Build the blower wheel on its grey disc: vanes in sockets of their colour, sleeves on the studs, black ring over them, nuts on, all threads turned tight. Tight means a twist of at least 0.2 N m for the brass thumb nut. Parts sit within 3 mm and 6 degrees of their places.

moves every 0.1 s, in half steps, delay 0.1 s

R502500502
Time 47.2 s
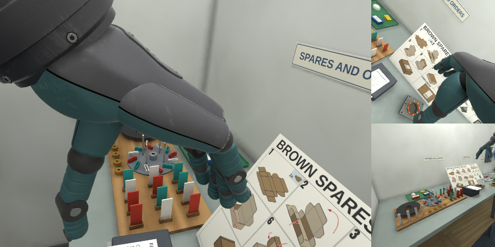C525 R496536291500600500586500552093t515490622i521603619m504605623r487605619l472601598e455496284

R502494502
R502482502e500482500
R502464502e500464500
R502452502e500452500
R502446502e500446500
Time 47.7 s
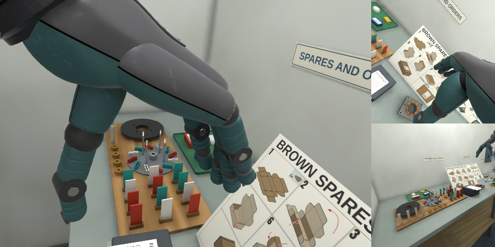C525 R497532291500600500586500552093t515490622i521603619m504605623r487605619l472601598e455492284

R500446502e500448500
R500452502e500452500
R502464502e500462500
R502482502
hold
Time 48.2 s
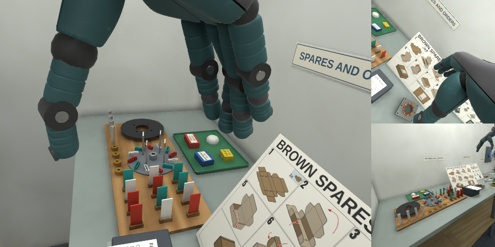C525 R496519291500600500586500552093t515490622i521603619m504605623r487605619l472601598e455479284

R502500502
hold
hold
hold
B494500500
B480500500
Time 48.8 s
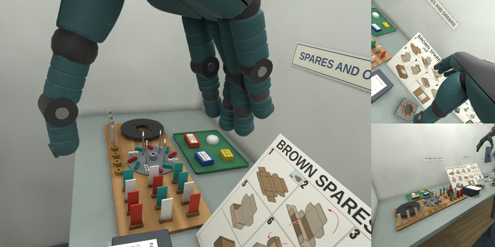C525 R496519291500600500586500552093t515490622i521603619m504605623r487605619l472602598e455479284

B465500500
B457500501
B460500501
B472500500
B488500500
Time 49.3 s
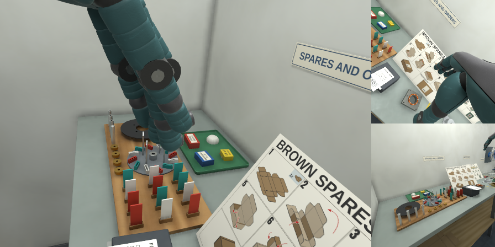C525 R482518282500600501585500552093t515490622i521603619m504605623r487605619l472602598e441479276

hold
hold
hold
hold
hold
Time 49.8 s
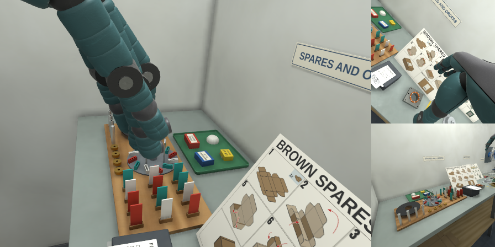C525 R481519282499600500585500552093t515490622i521603619m504605623r487605619l472602598e439479275

hold
hold
hold
hold
E504502
E523510
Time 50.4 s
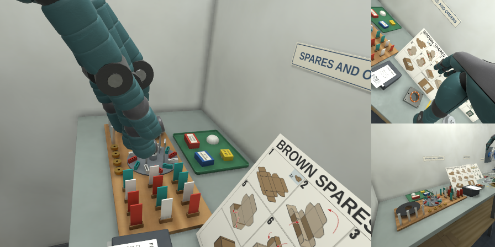C525 R480519281500600500585500552093t515490622i521603619m504605623r487605619l472602598e439479275

E549522
E569531
E568531
E548521
hold
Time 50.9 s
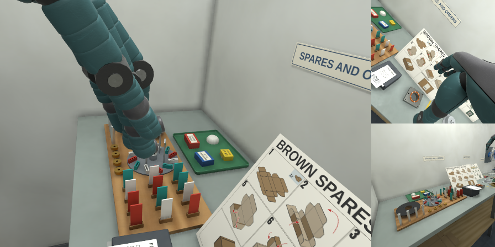C525 R480519281500600500585500552093t515490622i521603619m504605623r487605619l472602598e439479275

hold
hold
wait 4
Rr500498501
Ri501500500m501500500r500479503l500492504
Ri502500500m502500500r500454495l502470507
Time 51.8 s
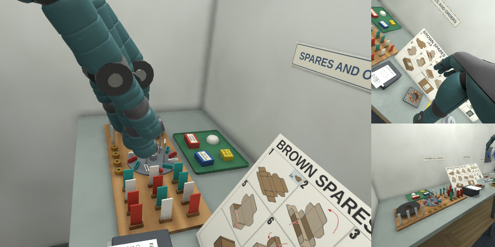C525 R480519281500600500585500552093t515490622i521603619m504605623r487605620l472602598e439479275

Ri502500500r503436471l507443493
Rr504451462l509443472
Rr503476469l509465470
Rr501493485l504487477
hold
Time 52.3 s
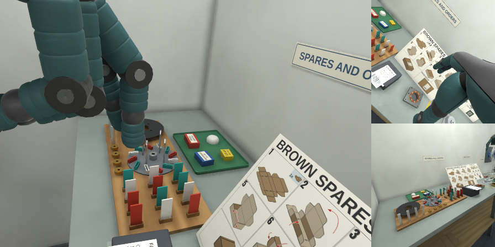C525 R480519281500600500585500552093t515490622i523603619m506605623r491535588l480536581e439479275

R503500508500502500500t500502500i500498501m500498500r500498493l501499495
R507500526500506500500t500506500i500495502m500494500
R511500547500512500500t500509500i500493502m500491500
R516500575500520500500t500510500i500491502m500490500
R519500594500526500500t500510500i500490502m500490500
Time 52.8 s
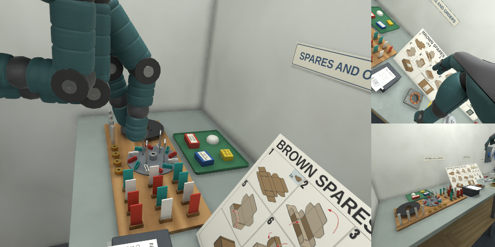C525 R481519286500600501588500548088t515496622i523599621m506599623r491532579l482533570e439479280

R522504608499532502500t500511500m501489500
R525506611499534502500t500511500i500492501m501489500
R526508614500536500500t500509500i500491501m500489500
R524512613500536500500t500506500i500490500m500489500
R524516613500536500500t500505500i500489500m500489500
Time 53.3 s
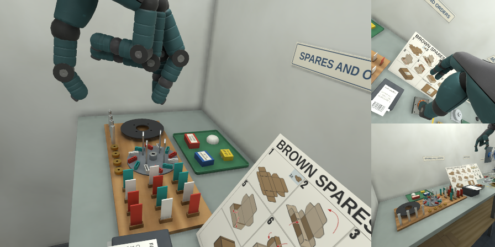C525 R486520312498600500598502521057t515512622i523585623m507583623r491532579l482533570e439480308

R524518613500538500500t500505500i500491500m500489500
R527522612500540500500t500506500i500490500m500489500
R525526611502540501500t500507500i500490500m500489500
R524530608503538499500t500507500i500489500m500494500
R525536606502538501500t500508500i500494500m500495500
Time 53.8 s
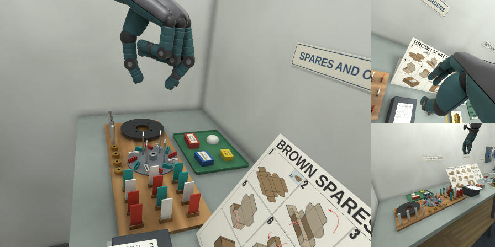C525 R492525341497600500599503486032t515520622i523569623m506565623r491532579l482533570e443484339

R524542602502540501500t500509500i500495500
R523548599502540501500t500508500
R522554597502540501500t501512496i499493498m499494497r501499498l501500499
R522560592502540501500t500501500i500499500m500500499r500499499l500500501
R521570588502540501500t499502500m500501500l500500501
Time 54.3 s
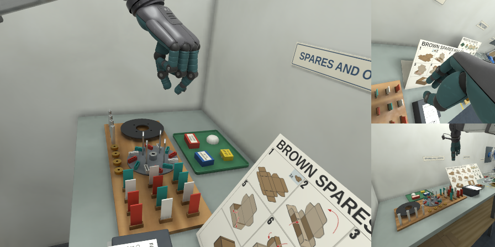C525 R498537368497600501588503452011t516533622i523559622m506559623r491532579l482533570e451493369

R520578581502538501500t500509497i500499500m500496499r500499498l501500500
R517584571502538501500t503526488i498489496m499488494r501499496l501499496
R516592564502538501500t500502500i500499500m500501500r500500499l500500501
R514598553502536501500t499490504i501504501m501507503
R511602543502536501500r500501502l500501502
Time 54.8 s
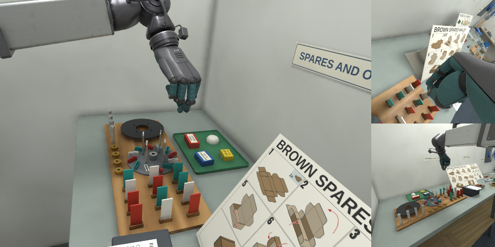C525 R502558388498600503566504425000t516546617i522556621m506553620r492531576l482532568e460510394

R507602531502534501500l500501501
R506600522501530503500
R506588513501524503500
R504572506502520501500
R501552503502514501500
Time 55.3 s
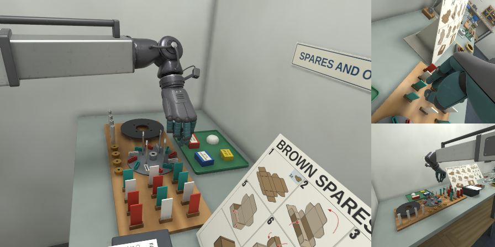C525 R504584396498600504542505409010t515535622i523560622m507560623r492532578l482533570e469532405

R500536500500510500500
R501520498
hold
hold
hold
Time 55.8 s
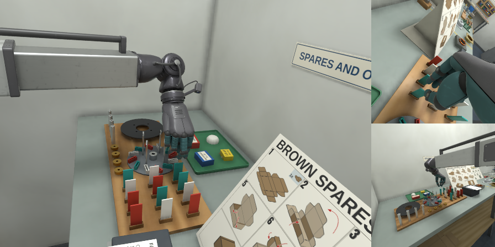C525 R504592397498600504535505406010t515535622i523560622m507560623r492532578l482533570e470539406

hold
R499518497502500501500
R495534496502498501500
R495530496
R499518497
R501508498
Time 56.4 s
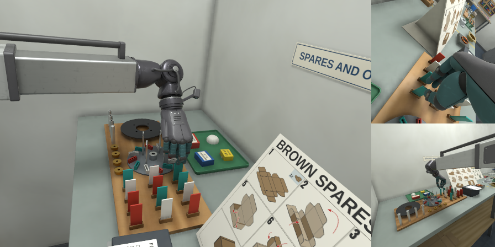C525 R503597396498600505535506407010t515535622i523560622m507560623r492532578l482533570e469543405

hold
hold
hold
R502504501
R502508501
R500510500
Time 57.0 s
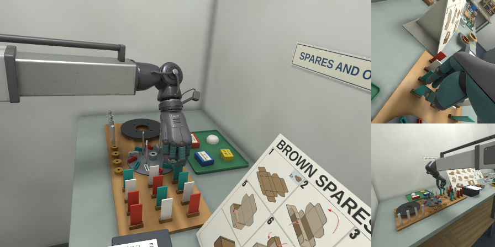C525 R503599396498600505535506407010t515535622i523560622m507560623r492532578l482533570e469544405

R501510498
R501510498
R503510499
R502510501
R500510500
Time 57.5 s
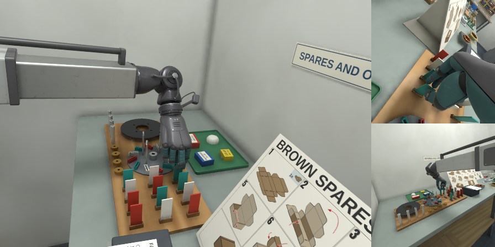C525 R503601396498600505535506407010t515535622i523560622m507560623r492532578l482533570e469546405

hold
hold
R503500499
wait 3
Rt500503500i500497499m500496500
Rt500504500i500496499m500495500
Rt500504501i500498500m500494500
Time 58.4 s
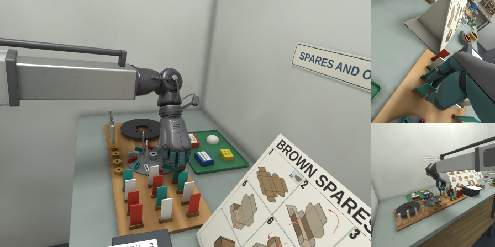C525 R503602396498600505535506407009t515536622i523559622m507560623r492532578l482533570e469547405

Rt500504501i500502501m500494500
Rt500504500i500501500
Rt500500499i500497499m499500499
Ri500497499
Ri500502501
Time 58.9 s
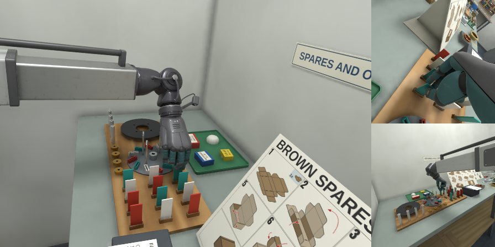C525 R503602396498600505535506407002t515539623i524557621m507554624r492532578l482533570e469547405

Rm500499500
Rm501500500
Ri500498500
Ri500496499
Ri500496499
Ri500496499m499500500
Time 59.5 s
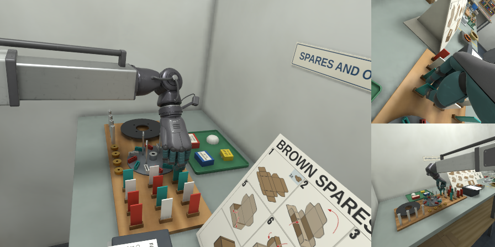C525 R503602396498600505535506407003t515538622i524557622m507555623r492532578l482533570e469547405

Ri500501500m499499500
Rt501506498i499499500m499497499r500499498l501500499
Rt501511496i499497499m500494497r500499496l501499497
Rt501513495i499494498m500493497l502499496
Rr500499496l502499496
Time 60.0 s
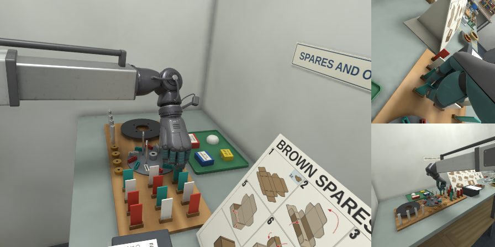C525 R503602396498600505535506407000t515540621i523555621m506554623r492531577l482532569e469547405

Rr500499496l502499496
Rr500499496l501499496
Rr500499496l501499496
Rr500499496l501499496
R500490500499502502500r500499496
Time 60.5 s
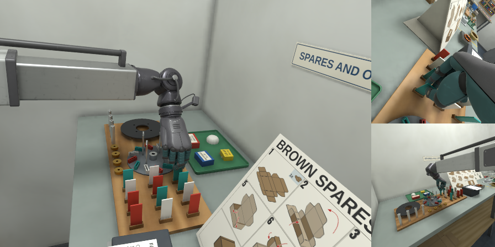C525 R503602396498600505535506407000t515540621i524554621m507554623r492530572l484531563e469547405

R502472501500506500500r500499496l500500498
R496462509500516500500r500499496
R487462521500528500500
R480470533500536500500r500500496l500501499
R478482539500538500500
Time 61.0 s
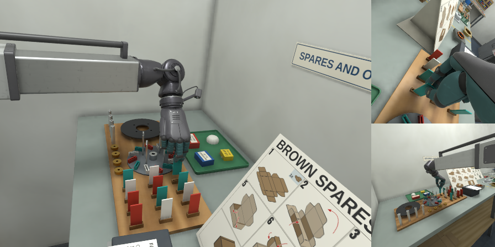C525 R502595398499600505525505403000t515540621i524554621m507554623r492528567l483530558e471542408

R475490542499538502500
R475496542499536502500
R480502535499530502500
R487512523499522502500
R494514509499514502500
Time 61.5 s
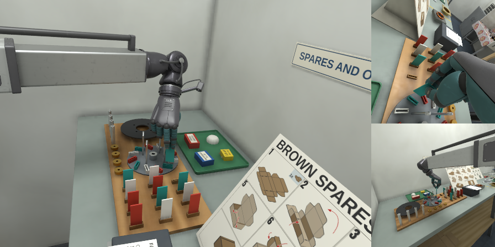C525 R495593408500600504493504400000t515540621i524554621m507554623r492528565l483531557e473540420

R499508502
hold
hold
R502502501
R502504505499498502500
R505506510497496501500
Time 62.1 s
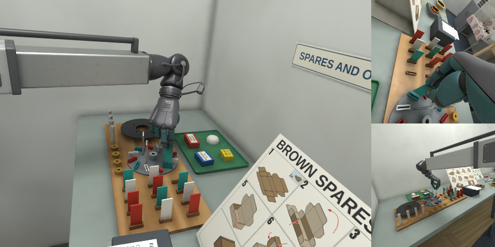C525 R494595410500600504487504401000t515540621i524554621m507554623r492528565l483531557e474541421

R505506510497496501500
R502508507497498501500
R501510503
R503510499
R501510498
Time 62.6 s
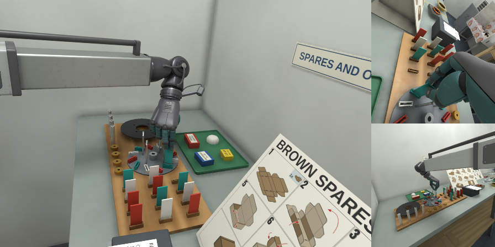C525 R495597412499600502489502401000t515540621i524554621m507554623r492528565l483531557e475544424

R501510498
R500510500
R503510499
R503510499
R503510499m499493497r500501498
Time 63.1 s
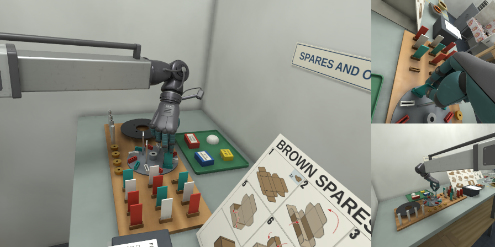C525 R495600411499600502489502401000t515540621i524554621m507554623r492528565l483531557e475546424

R500510500
hold
R501500498
hold
hold
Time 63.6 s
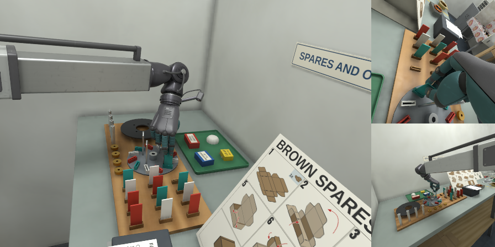C525 R495601411499600502489502401000t515540621i524554621m506553623r493529564l483531557e475547424

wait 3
Rt501511496i499496499
Rt501505498i500498499m500497498r500500499
Rt500499500i500499500m500501500r500500501l500500499
Ri500501500r499500500l500500499
Rm500501500r500500499l500500501
Rt500499500i500502500m500501500r500500499l500500501
Rm500502500
R502500501t500497500i500503501m500503500
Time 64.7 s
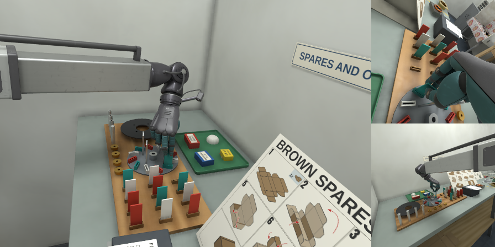C525 R495601411499600502489502401002t515538622i524555621m507555623r492529564l483531556e475547424

Rt500498500m500503500r500500503l500500502
Rm500503500l500500508
Ri500502500r499501509l500500506
Rt500499500l500501508
Rr499501504
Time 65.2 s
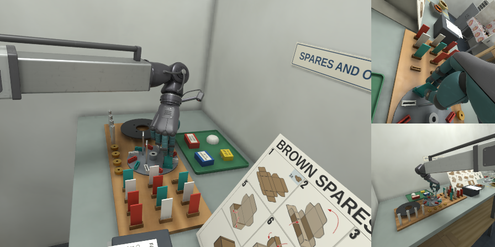C525 R495601412499600502489502401008t515536622i524559622m507559623r492529571l482531563e475547424

Rr500501503l500502504
Rr500501503l500501502
Rr500501503l500501502
R501488498500498500500l500500502
R501468498500496500500l500500503
R494458483502486501500r500500501
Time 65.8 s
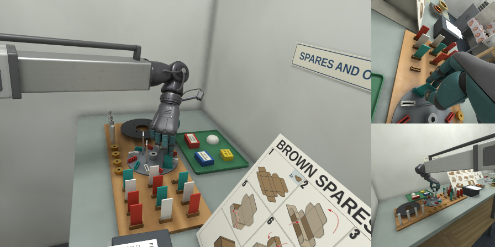C525 R495599411499600502490502401009t515535622i524560622m507560623r492531577l482532569e475547424

R484460459503472499500
R477474439503464499500
R473488431503462499500
R475500432503464499500
R476508435503466499500
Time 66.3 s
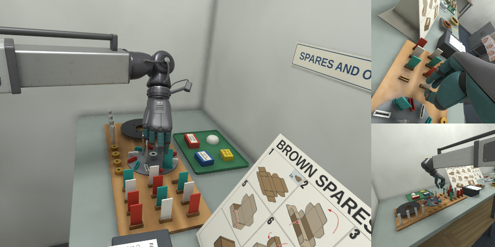C525 R490592399498600504517505401010t515535622i524560622m507560623r492531578l482532570e464539412

R482516452500472500500
R490524470500482500500
R496522488500490500500
hold
hold
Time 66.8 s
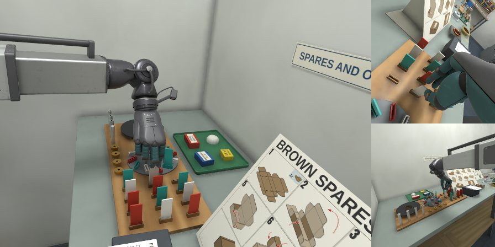C525 R486597390497600505535506406010t515535622i524560622m507560623r492531578l482532570e454542399

hold
R503500499
hold
R505500498
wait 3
R500514500
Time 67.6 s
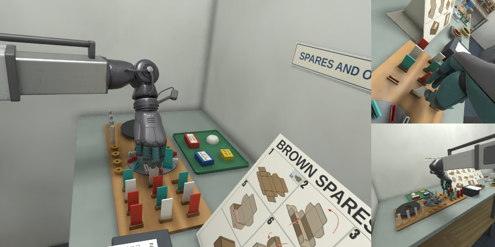C525 R487597390498600505534505406010t515535622i524560622m507560623r492531578l482532570e454543399

R501526498502500501500
R501528498
R501524498
hold
R502504501
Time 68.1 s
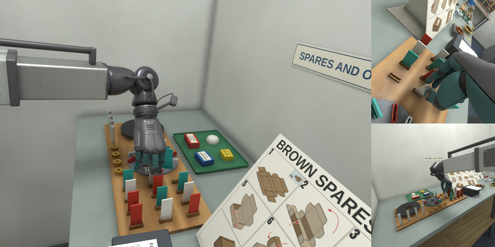C525 R487602390497600506534506406010t515535622i524560622m507560623r492531578l482532570e454547399

hold
Rt500503500i500497499m500496500
Rt500504500i500495499m500495500
Ri500498499m500495500
Rt500504500i500501500m500495500
Ri500499500
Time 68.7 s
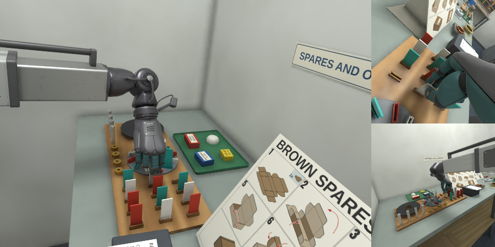C525 R487602390497600506534506406003t515538622i524556622m507556623r492531578l482532570e454547399

Rt500499500i500496499m500500499
hold
Rt500503499i500499500m499496499
Rt501509497i499499499m499493498r500500497l501500499
Rt501514495i499496499m499492497r500499496l501499496
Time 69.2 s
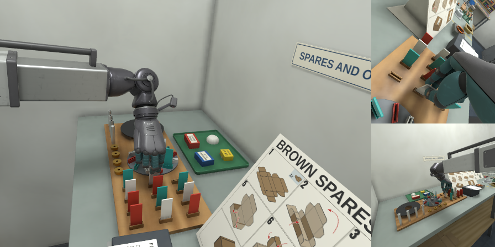C525 R487602390497600506534506406001t515538622i524554621m507554623r492531578l482532570e454547399

Rt502515494i499495498m499492496r500499496l502499496
Rr500499496l502499496
Rt501513495r500499496l502500496
Rr500499496l501499496
Rr500499496l501499496
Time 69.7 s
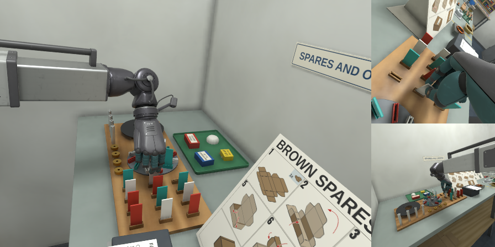C525 R487602390497600506534506406000t515540622i524554621m506553623r492530573l483531564e454547399

Rr500499496l500499496
Rm500491496r500499496
R500500500r500499496
Rr500500496l500501499
hold
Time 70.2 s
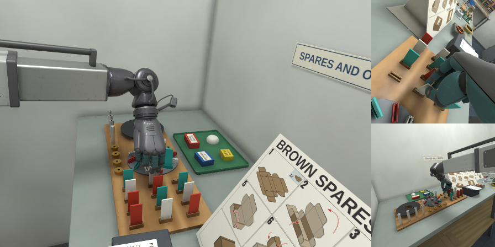C525 R487602390497600506534506406000t515540622i524553621m507553623r492528568l483530559e454547399

hold
R502480501r500500497l501501499
R503456503
R505428509
R512414520500498500500
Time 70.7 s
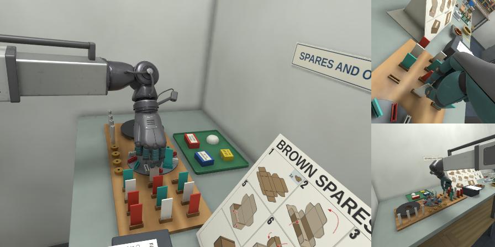C525 R487596390497600506534506406000t515540622i524554621m507552623r492529565l483531556e454543399

R522414543498496499500
R531426568
R541448587497498501500
R546474596497498501500
R542516583498496499500
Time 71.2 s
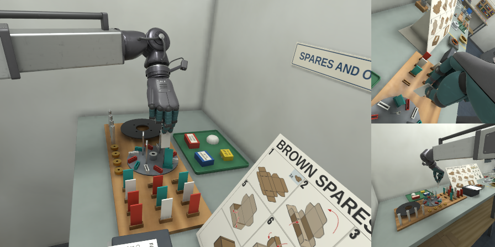C525 R494578406497600504536505407000t515540622i524554621m507552623r492528564l483531556e460527412

R531552564
R518570535500498500500
R507568516500498500500
R503556503
R500540500
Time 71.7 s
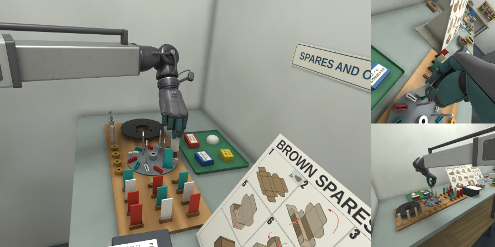C525 R499591418497600503539503408000t515540622i524554621m507552623r492528564l483531556e467537425

R501520498
hold
hold
hold
Ri499496499m498491495
R502502501500496500500
